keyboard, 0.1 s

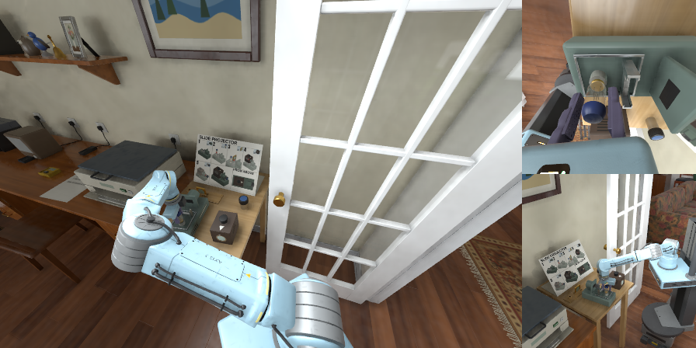R -367 637 498, 2 100 1, -6 -1 100, 37. Head -25 39. Camera 751, 0 63 77, 100 0 0

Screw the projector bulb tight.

> a3 s1 q11
